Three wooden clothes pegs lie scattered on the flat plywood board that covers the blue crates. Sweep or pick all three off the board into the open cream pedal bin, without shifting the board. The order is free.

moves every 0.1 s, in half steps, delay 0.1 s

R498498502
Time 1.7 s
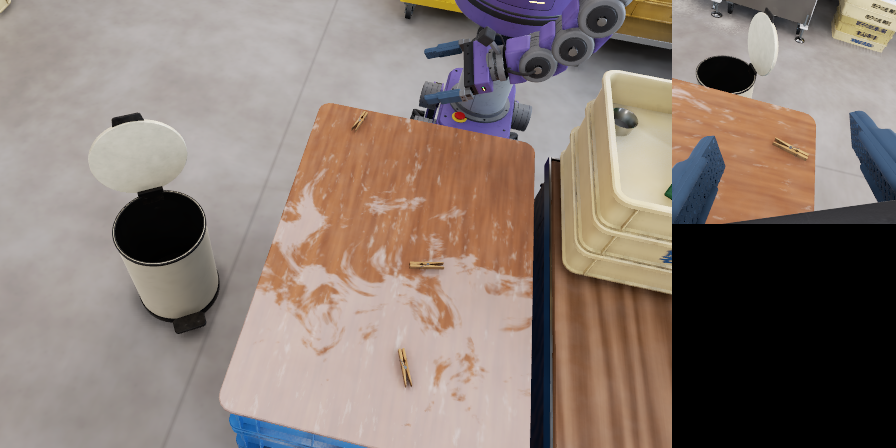C554 R558692484412543519500461592094e624607478

R497500490498500498500
R493504470493502495500
R489508447493502489500
R489506427495498484500
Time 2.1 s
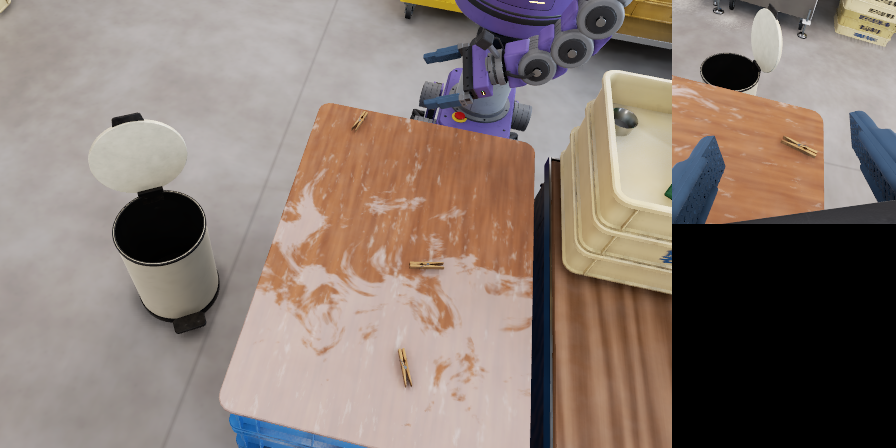C554 R557693478414548519500463593094e622606476

R494498414496492480500
R500490408500486474500
R506486409503478472500
R513484419503472472500
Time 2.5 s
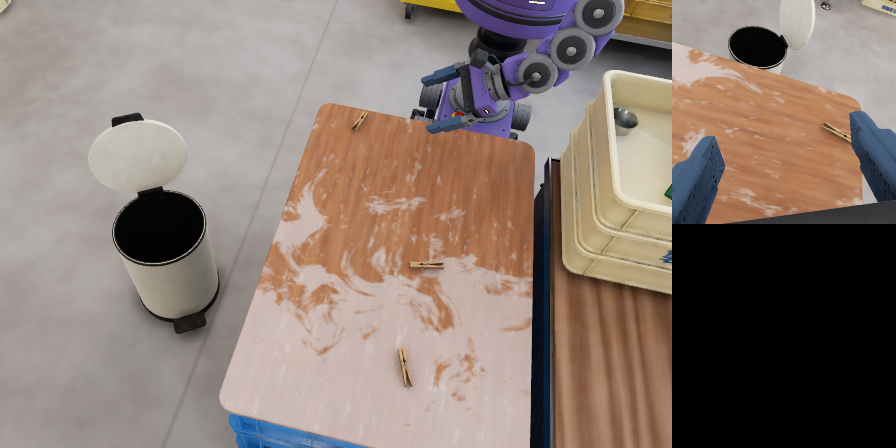C554 R557692458422562512485464592094e617599474

R516480430502470474500
R519480440498470476500
R520482450496470478500
R522484456494468476500
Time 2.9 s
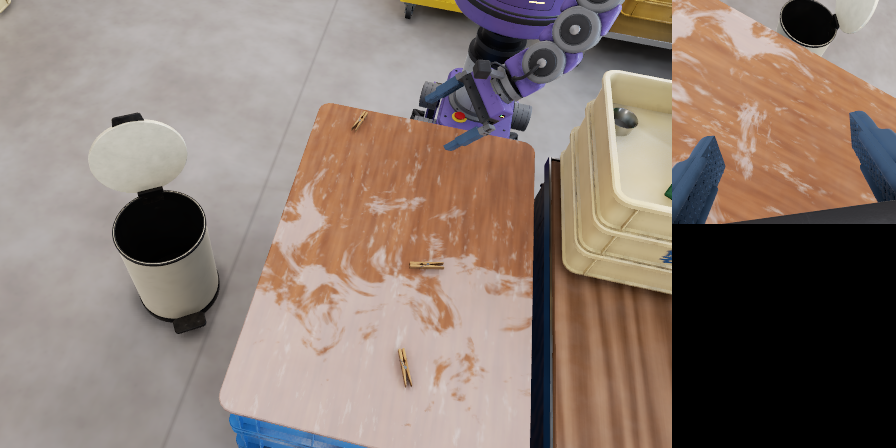C554 R560689446432573499463467587094e614592475

R515486470496476482500
R507490485497488492500
hold
hold
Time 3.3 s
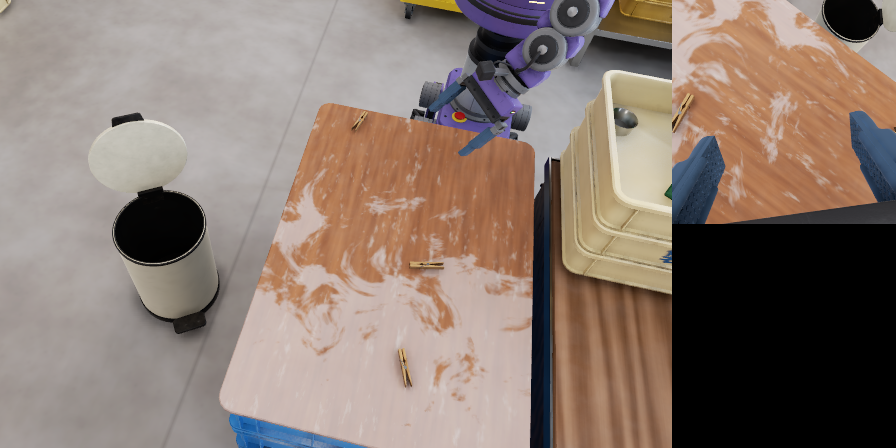C554 R563687440440579488448473581094e611586478

R500496502498498498466
R509490491495488492500
R520484478495476484500
R528480479492470481500e484466520
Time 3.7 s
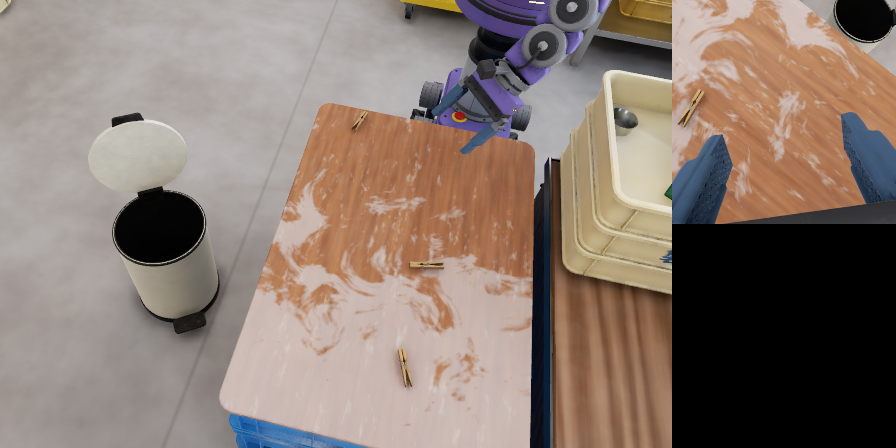C554 R565685438445582481440478577073e609583480

R531478485490470479500e480462526
R530476497490470477500
R529474505490470475500
R511476527492470477500
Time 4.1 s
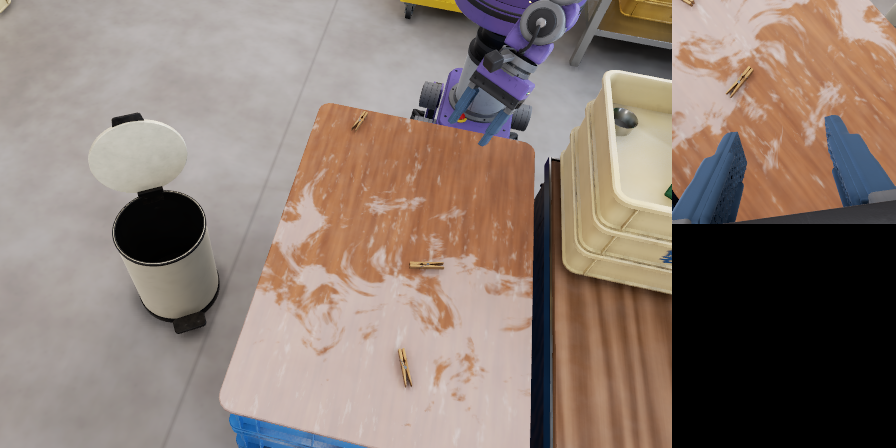C554 R571682435461586467424491564060e607577484

R488474545494472480500
R455486562501482486500
R428502569503490494500e417494540
R418518572506492497500e438510530
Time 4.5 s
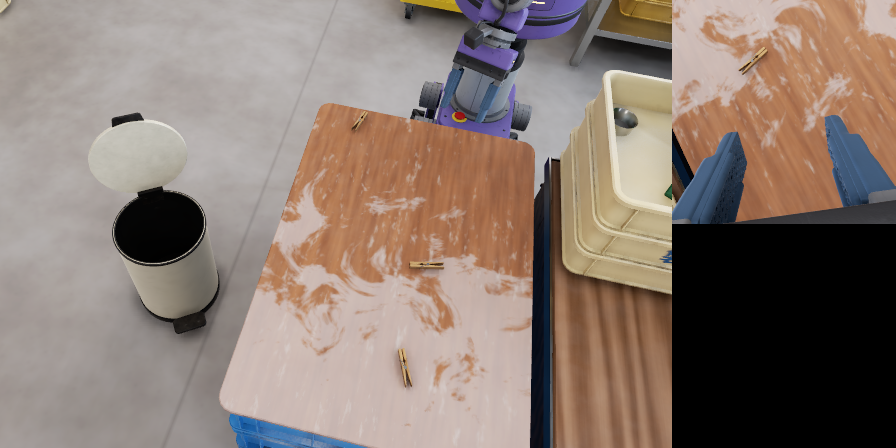C554 R565678445477589460414501551060e596569494

R423526575506490497500e438522528
R431532579506486495500
R439534582501482494500
R448536587497480492500
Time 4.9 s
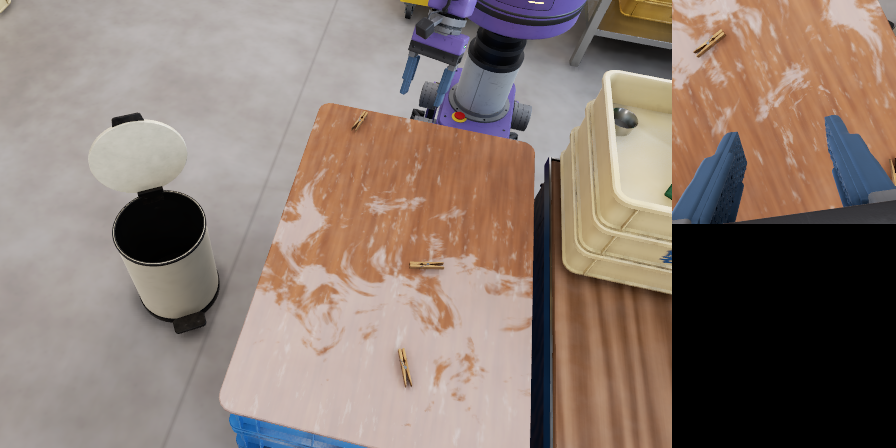C554 R547686463484591461409501541060e579575503

R454536589493478491500
R458536590485480491500
R460536590480482496500
R460536590476488504500
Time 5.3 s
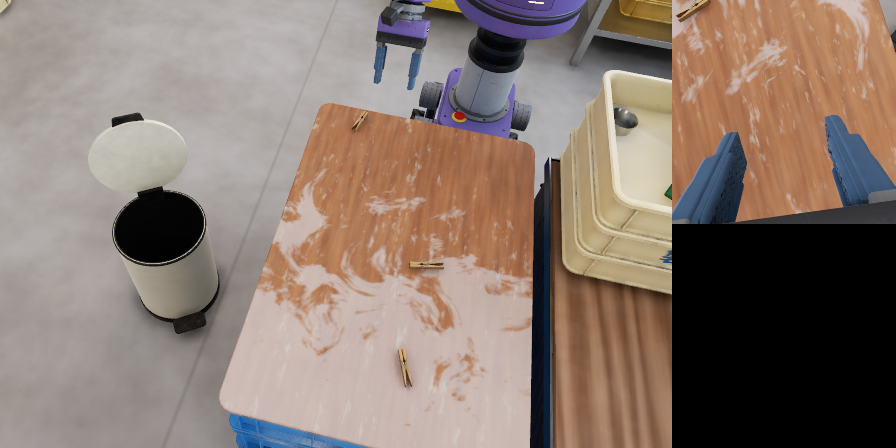C554 R539693480494588453404508528060e567581512

R458534588477494510500e440562572
R461532582483500512500
R469530573489504513500
R479524558493506513500
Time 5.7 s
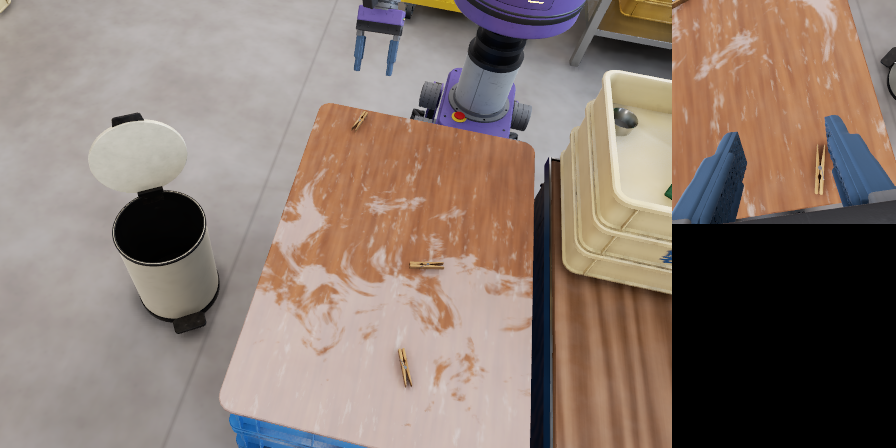C554 R529702499488580441403504524060e555596529

R484518546497506510500e509534515
R492508525e511522507
Re508510501
R504498502500502500500
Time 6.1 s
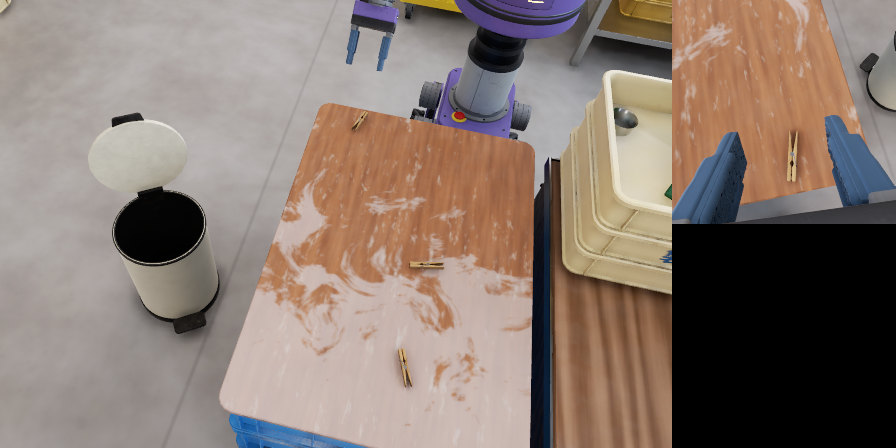C554 R526704505483578440404500527060e556601531

hold
hold
hold
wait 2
R504494502
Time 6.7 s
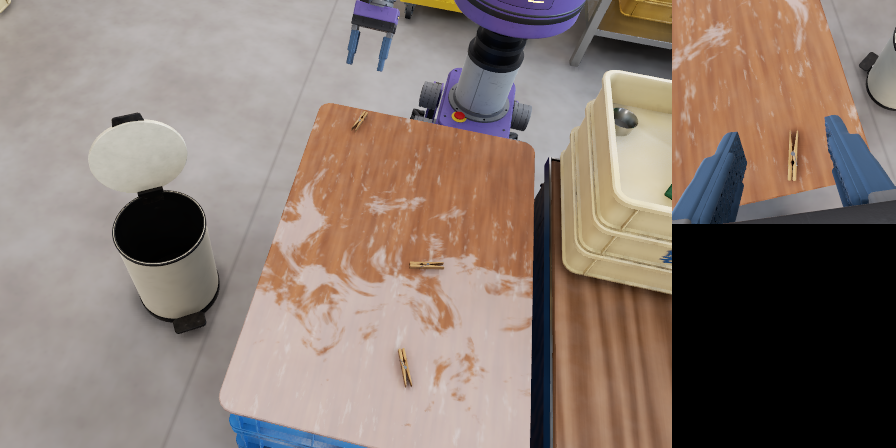C554 R527705505483578440404500528060e557601531

hold
R502496500
hold
hold
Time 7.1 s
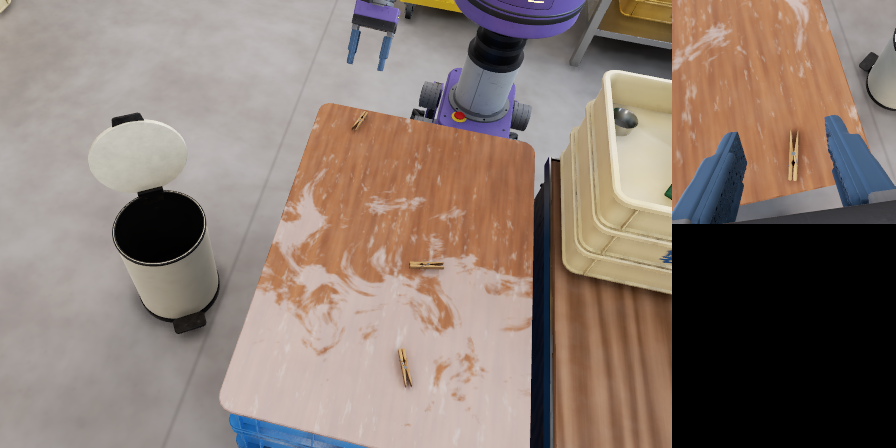C554 R527704505483578440404500528060e557601531

R502500502
R502510502e494512503
R502524502e492526503
R502538502e494540503
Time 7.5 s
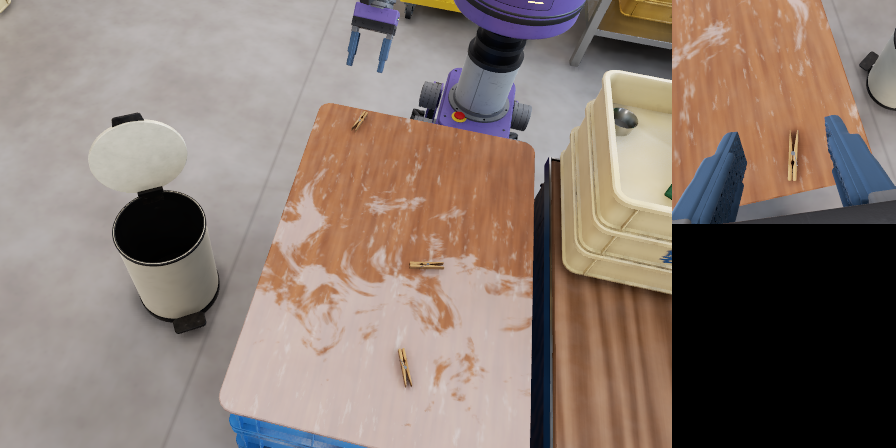C554 R527708505483578440404500528060e556604531

R502546500e498548500
R502546500e498550500
R502544502e498548500
R502542502e498544500
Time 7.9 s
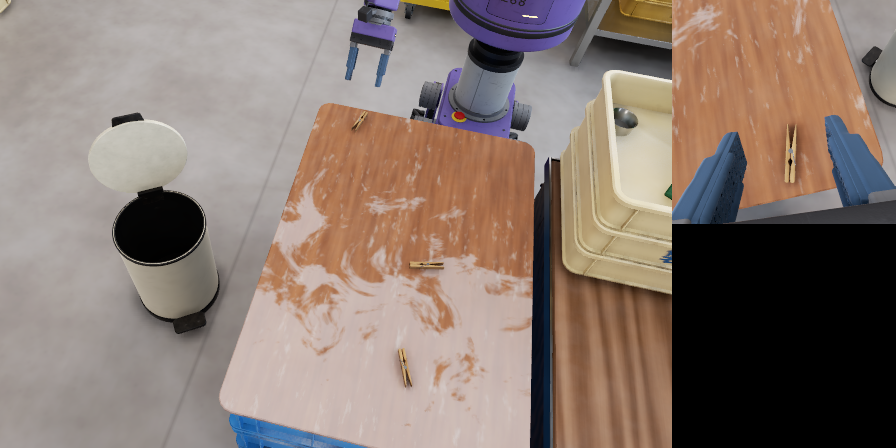C554 R527718505483578440404500528060e556614531

R502540502e500544500
R502540500e500544500
R502536500e500540500
R502532502e498534500
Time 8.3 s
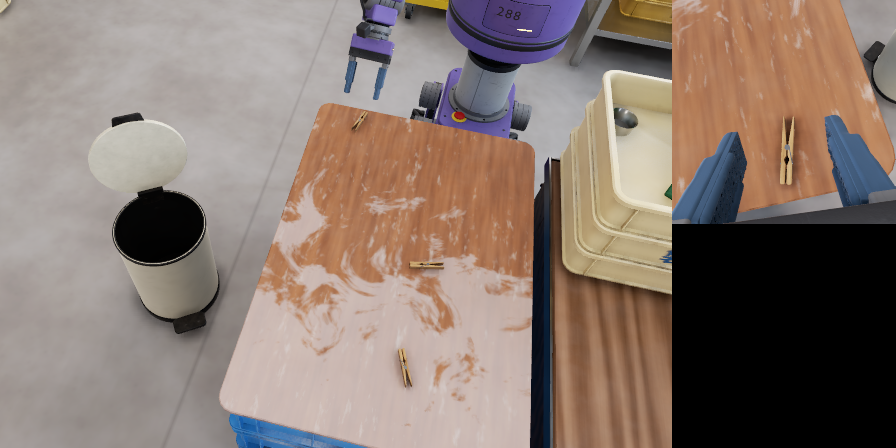C554 R527728505483578440404500528060e556624531

R502526502e500530498
R502516500e504522498
hold
hold
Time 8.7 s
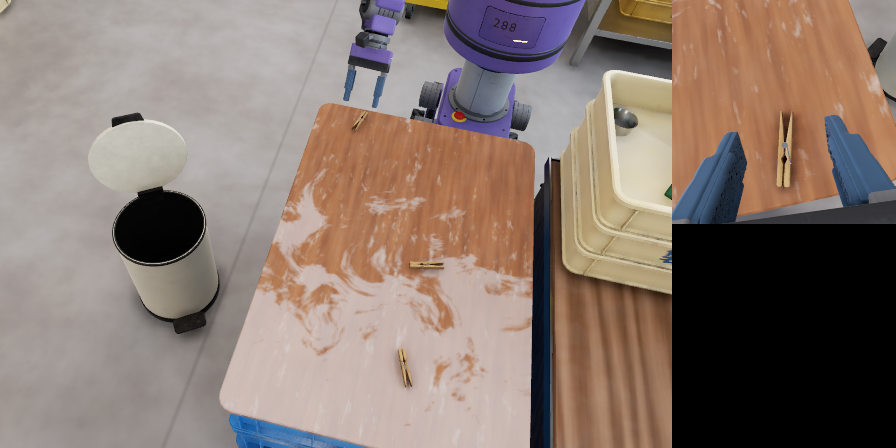C554 R527732505483578440404500528060e557628531

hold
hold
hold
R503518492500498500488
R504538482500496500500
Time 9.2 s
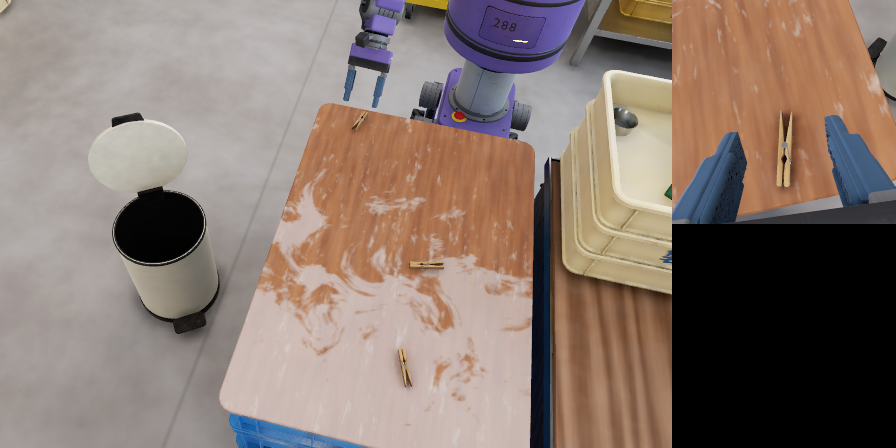C554 R527732505483578440404500527060e556629531

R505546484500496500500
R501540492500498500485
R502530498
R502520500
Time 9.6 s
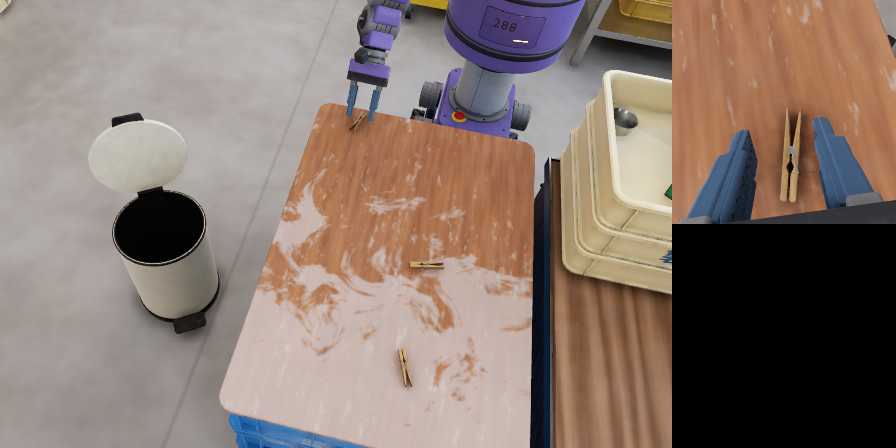C554 R527743502485578440403501525035e553637532

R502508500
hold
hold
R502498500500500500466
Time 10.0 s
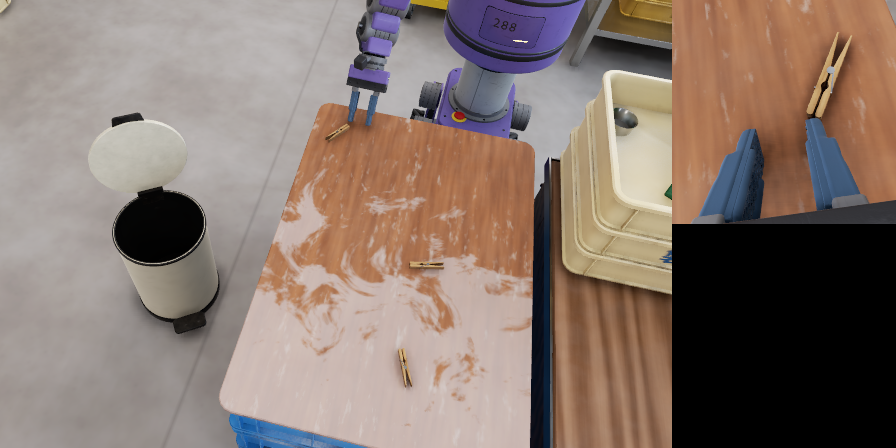C554 R527744502485578440403500525033e553638532

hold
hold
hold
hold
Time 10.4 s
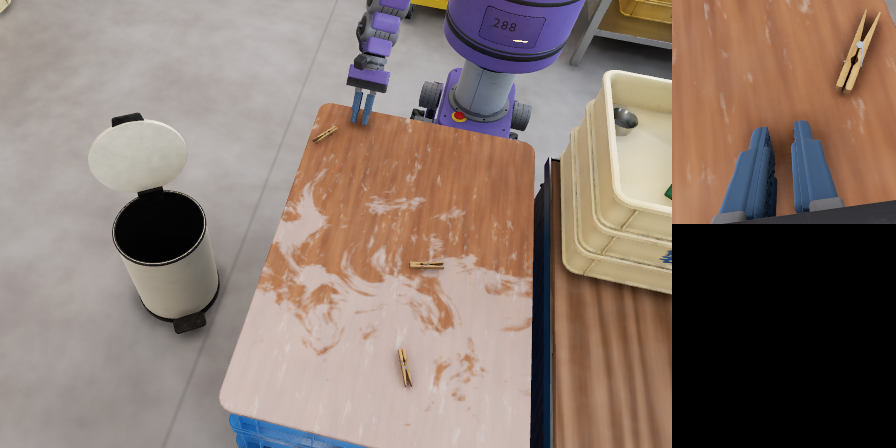C554 R527745502484578440403500525008e553639532

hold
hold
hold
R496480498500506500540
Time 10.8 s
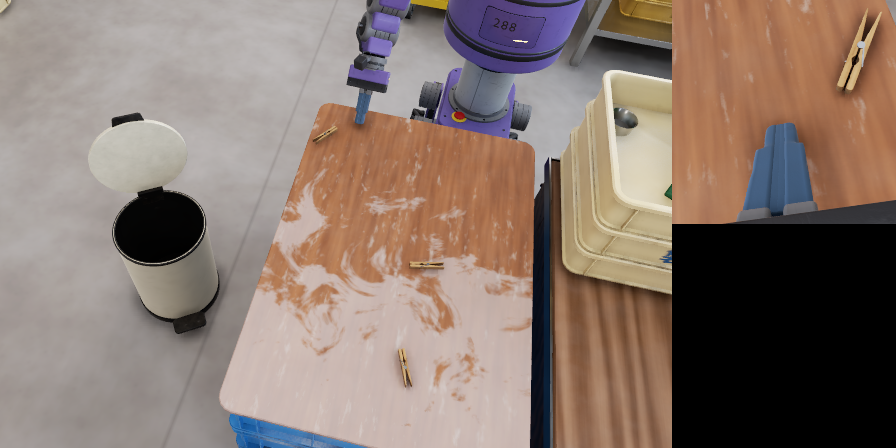C554 R527745502485578440403500525000e553638532

R488462495500514500540
R477456488500524502540
R468460483500530502540
R462470479500532502500
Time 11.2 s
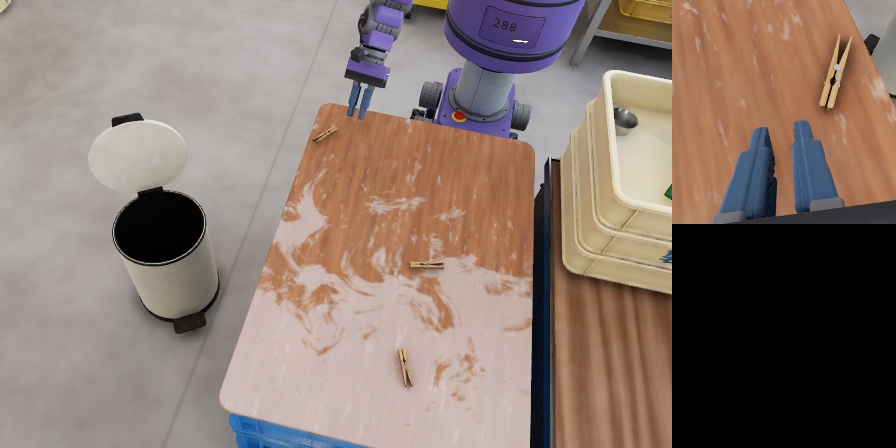C554 R523737499475578443408500540026e557632527

R456478478498534502500
R453486474498534502500e496488476
R454496476498534502500
R453510474498534502500
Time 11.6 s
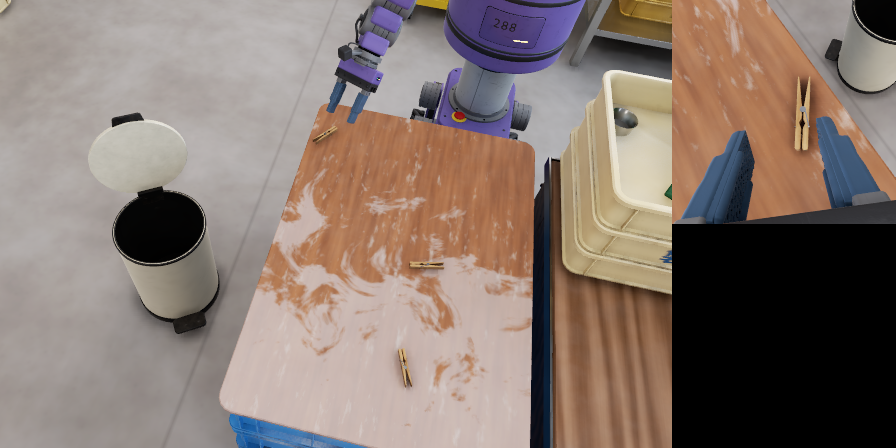C554 R514734494462577449419500559048e557629523

R456522478498532504500
R468532483500524502500
R483536491500514502486
R494530497
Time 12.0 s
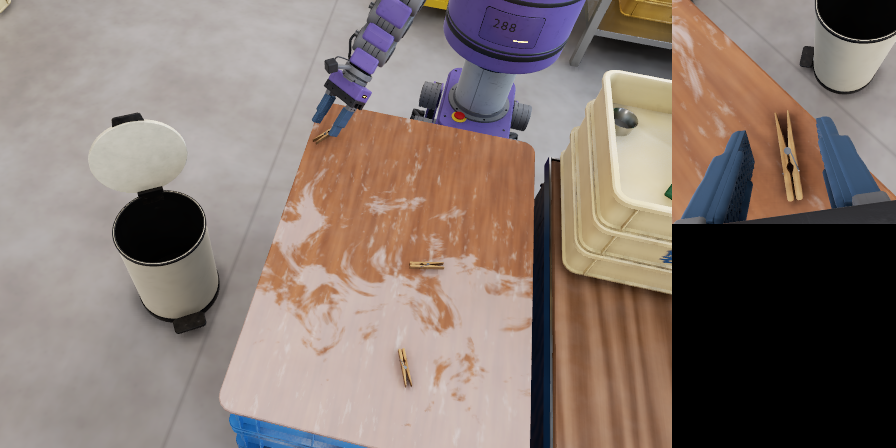C554 R505741489452576457433500575042e555637519

R500522502500502500500
R500506502
R502498500
R502496500500500502466
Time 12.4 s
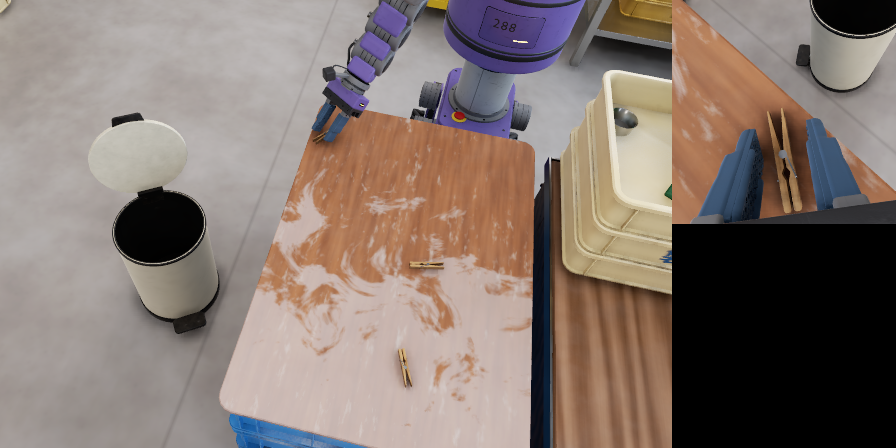C554 R505744490451576458434500575034e554639520

hold
hold
hold
hold
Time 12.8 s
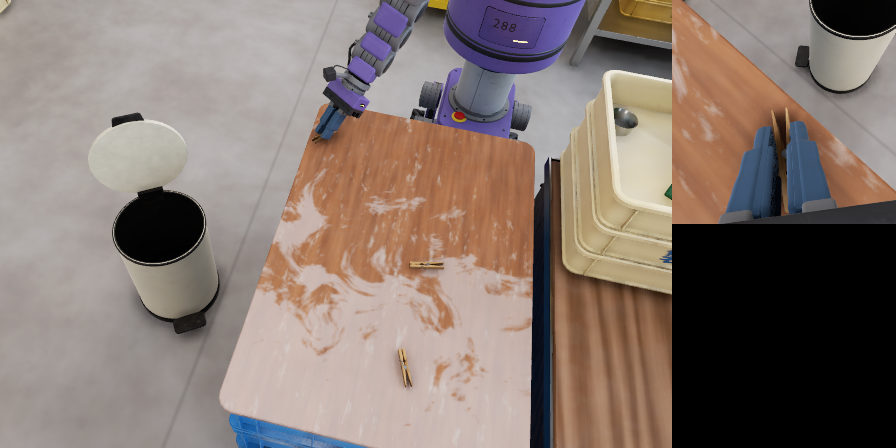C554 R505744490451576458434499575011e555640519

hold
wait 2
R502482500
R502466500
R502444502
